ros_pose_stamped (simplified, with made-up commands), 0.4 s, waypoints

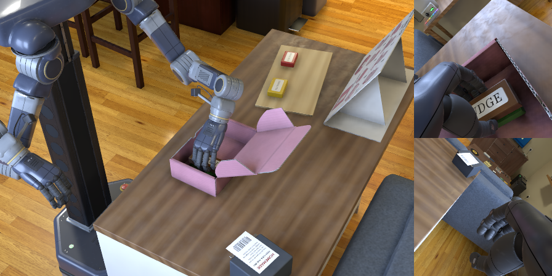R 327 -467 194, 17 2 -98, 98 9 17, 29, tips 15 25 124, 21 69 125, 4 69 125, -13 70 122, -27 72 109. L 509 -52 46, 0 0 -100, 5 100 0, 40, tips 14 -18 125, 21 -72 125, 4 -73 125, -12 -73 121, -27 -69 109. Base. Camera 1216 -1128 1320, -40 62 -68, 86 51 -4
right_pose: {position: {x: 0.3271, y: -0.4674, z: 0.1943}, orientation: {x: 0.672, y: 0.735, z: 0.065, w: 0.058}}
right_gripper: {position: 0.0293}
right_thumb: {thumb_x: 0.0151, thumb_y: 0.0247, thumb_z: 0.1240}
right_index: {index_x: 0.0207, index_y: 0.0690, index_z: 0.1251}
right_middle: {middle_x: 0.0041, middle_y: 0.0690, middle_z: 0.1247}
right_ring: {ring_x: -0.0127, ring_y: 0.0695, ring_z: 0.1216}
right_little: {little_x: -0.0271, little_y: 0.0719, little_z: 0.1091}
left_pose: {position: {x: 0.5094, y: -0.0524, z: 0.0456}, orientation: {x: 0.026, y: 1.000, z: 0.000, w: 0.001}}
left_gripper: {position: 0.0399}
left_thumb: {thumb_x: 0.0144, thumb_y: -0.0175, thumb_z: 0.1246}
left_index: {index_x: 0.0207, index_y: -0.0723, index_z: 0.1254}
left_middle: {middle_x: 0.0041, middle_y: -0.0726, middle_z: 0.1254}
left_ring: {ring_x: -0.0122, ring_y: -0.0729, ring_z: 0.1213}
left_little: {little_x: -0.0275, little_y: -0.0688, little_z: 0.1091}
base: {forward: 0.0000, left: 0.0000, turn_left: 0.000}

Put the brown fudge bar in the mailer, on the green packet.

right_pose: {position: {x: 0.3270, y: -0.4670, z: 0.1946}, orientation: {x: 0.671, y: 0.736, z: 0.066, w: 0.059}}
right_gripper: {position: 0.0292}
right_thumb: {thumb_x: 0.0153, thumb_y: 0.0247, thumb_z: 0.1240}
right_index: {index_x: 0.0208, index_y: 0.0688, index_z: 0.1251}
right_middle: {middle_x: 0.0033, middle_y: 0.0684, middle_z: 0.1247}
right_ring: {ring_x: -0.0127, ring_y: 0.0686, ring_z: 0.1213}
right_little: {little_x: -0.0272, little_y: 0.0720, little_z: 0.1091}
left_pose: {position: {x: 0.5093, y: -0.0524, z: 0.0460}, orientation: {x: 0.027, y: 1.000, z: 0.000, w: 0.002}}
left_gripper: {position: 0.0451}
left_thumb: {thumb_x: 0.0145, thumb_y: -0.0142, thumb_z: 0.1244}
left_index: {index_x: 0.0207, index_y: -0.0754, index_z: 0.1254}
left_middle: {middle_x: 0.0041, middle_y: -0.0757, middle_z: 0.1254}
left_ring: {ring_x: -0.0123, ring_y: -0.0760, ring_z: 0.1215}
left_little: {little_x: -0.0275, little_y: -0.0718, little_z: 0.1091}
base: {forward: -0.0005, left: 0.0001, turn_left: 0.000}
